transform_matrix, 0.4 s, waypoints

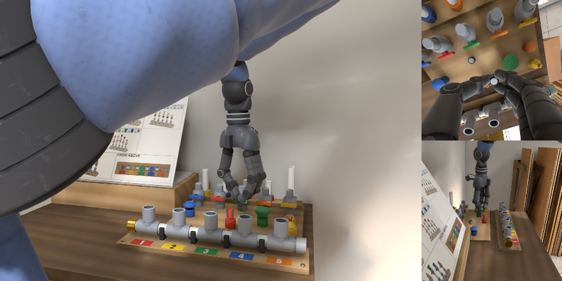R 705 -116 920, 0 -4 -100, -18 -98 4, 8, tips 0 -15 176, 15 14 177, -15 16 178. Camera -35 -471 1168, 85 51 -14, 51 -86 -1
matrix: 0.984 -0.179 0.004 0.705 -0.178 -0.983 -0.037 -0.116 0.010 0.035 -0.999 0.920; gripper: 0.008; thumb: 0.000 -0.015 0.176; index: 0.015 0.014 0.177; middle: -0.015 0.016 0.178

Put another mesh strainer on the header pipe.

matrix: 0.580 -0.814 -0.025 0.676 -0.815 -0.580 -0.022 -0.134 0.004 0.034 -0.999 0.940; gripper: 0.000; thumb: 0.000 -0.007 0.173; index: 0.015 0.008 0.175; middle: -0.015 0.008 0.175
